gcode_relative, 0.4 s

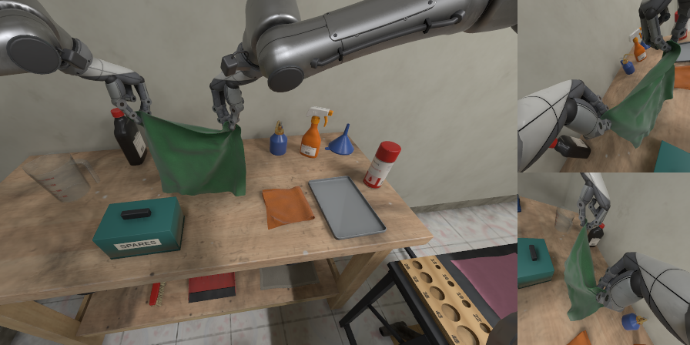R 589 -6 487, 0 0 -100, 80 60 0, 0, tips 18 45 133, 25 60 135, 7 59 134, -11 47 61. L 649 217 487, 0 0 -100, -82 57 0, 0, tips 18 -45 133, 25 -59 135, 7 -57 134, -11 -47 60. Base. Head -8 42. Camera 139 -10 735, 73 -10 -67, -14 -99 0

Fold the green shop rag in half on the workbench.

T1 G91 G1 X-0.8 Y-0.8 Z-23.3 A0.0 B0.0 C0.0 S0.1
T2 G91 G1 X-1.4 Y1.2 Z-22.0
